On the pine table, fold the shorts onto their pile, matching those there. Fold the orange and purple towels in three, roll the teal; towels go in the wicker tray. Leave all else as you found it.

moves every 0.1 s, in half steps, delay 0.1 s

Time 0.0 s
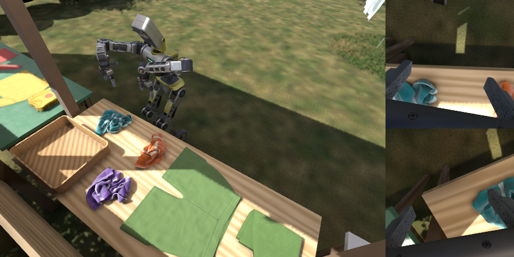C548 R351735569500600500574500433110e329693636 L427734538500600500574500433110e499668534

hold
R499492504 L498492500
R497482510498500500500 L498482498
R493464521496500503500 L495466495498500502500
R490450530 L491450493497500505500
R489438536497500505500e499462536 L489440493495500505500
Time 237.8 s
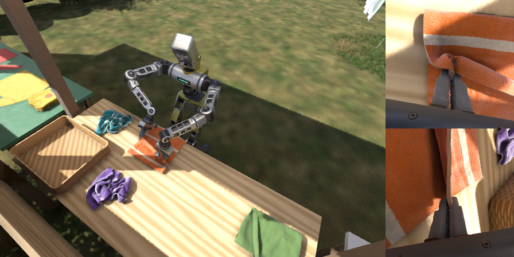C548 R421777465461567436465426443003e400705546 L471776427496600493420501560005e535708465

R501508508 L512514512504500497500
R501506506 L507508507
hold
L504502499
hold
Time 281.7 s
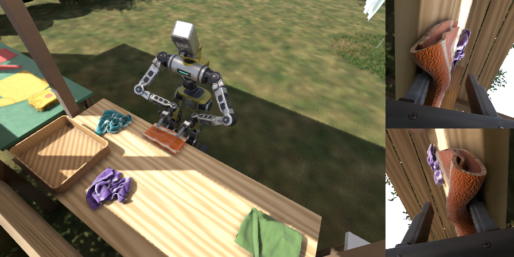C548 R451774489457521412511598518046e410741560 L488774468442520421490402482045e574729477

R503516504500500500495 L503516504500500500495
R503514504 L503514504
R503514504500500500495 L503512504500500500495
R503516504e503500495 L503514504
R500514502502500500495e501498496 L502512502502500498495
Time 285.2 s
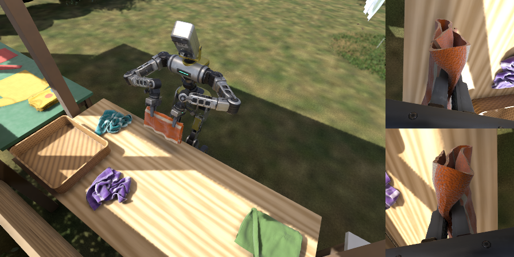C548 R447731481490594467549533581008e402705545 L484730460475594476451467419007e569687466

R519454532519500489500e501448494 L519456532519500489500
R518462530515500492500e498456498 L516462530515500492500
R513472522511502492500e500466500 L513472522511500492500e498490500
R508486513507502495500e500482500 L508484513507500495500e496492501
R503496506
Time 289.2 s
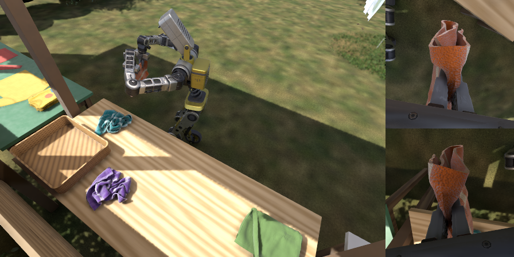C548 R407720610481598496595517473008e448692672 L397720569486598513405483527007e418682492

R500500498 L500500498 B500500470
B500500477
B500500484
R500500498 L500500498 B500500492
B504500498
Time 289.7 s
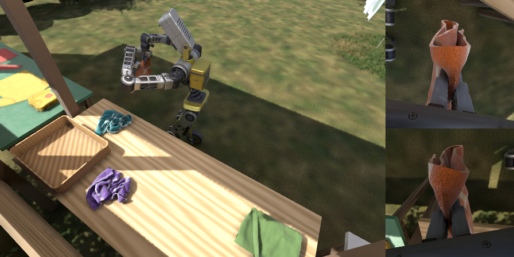C548 R410720617481598498592517466008e455692676 L396720577487598515408483534007e412682499

B513500500
B526500500
B539500500
B550500500
B557500500
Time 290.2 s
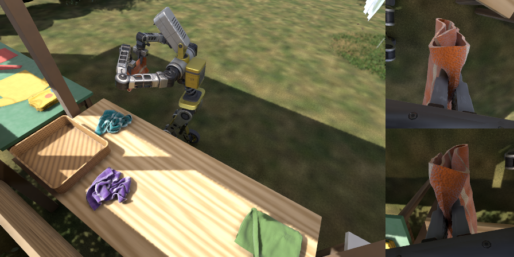C548 R396720623481598498592517466008e440692682 L382720583487598515408482534007e397682505

B562500500
L500500500 B564500500
B563500500
B559500500
B553500500
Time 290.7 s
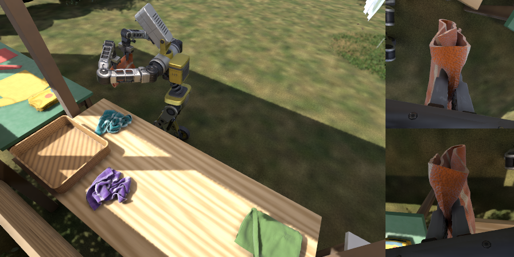C548 R367720633481598498592517466008e415692691 L353720593487598515408483534007e371682514

B544500500
B533500500
B520500500
hold
B501500504
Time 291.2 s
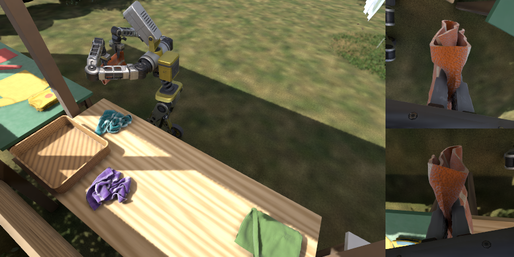C548 R349720640482598498593517466008e395692698 L336720600487598515408483534007e351682521

B501500511
B504501519
L498502500500500500500 B505501527
L500500498 B507500534
B508500541
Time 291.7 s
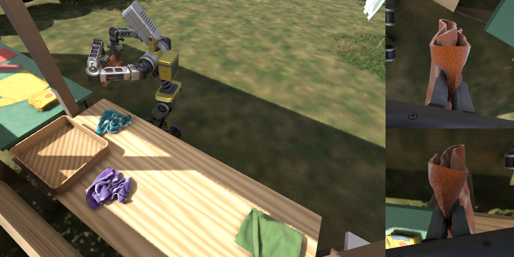C548 R345720632481598497595517473008e385692694 L335720591486598514405482527007e356682514

B509500547
R498500498 B510500554
B511500560
R500500498500498502500 L500500498500498500500 B512501565
B513501569
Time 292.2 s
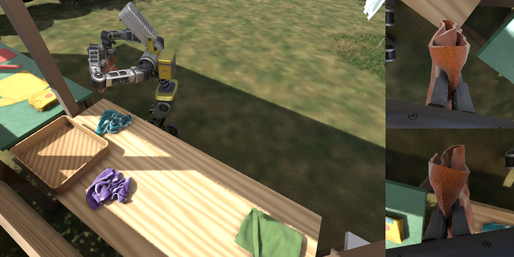C548 R335720611482598493598517493008e362692680 L334720569483598510402482507007e370682498

B514501573
B514501577
B515501581
B515501583
B515501584
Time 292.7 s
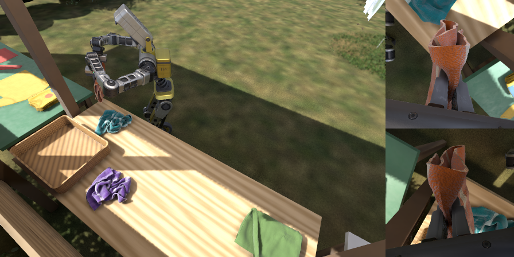C548 R329720579485598488596518522008e335692654 L340720539481598505404482478007e395682481

R502500500500498500500 B516502585
B516502585
B516501584
B515501583
B515501582
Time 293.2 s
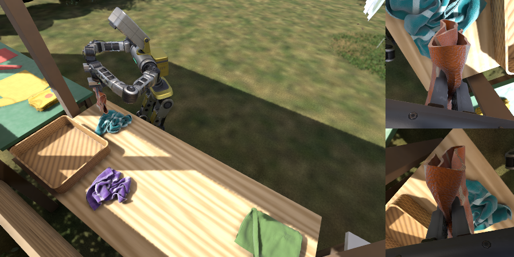C548 R333720548489598484586518548007e318692624 L354720512480598499414482452007e420682473

B514501579
B514501576
B513501572
B512501567
B511501562
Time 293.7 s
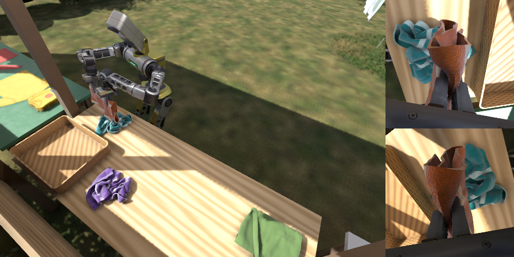C548 R346720517494598482567518572008e309692581 L378720489481598493433482428007e456682472

B511500557
R498500500 B510500551
B508500544
B506501537
R500498502500500500500 B505500530
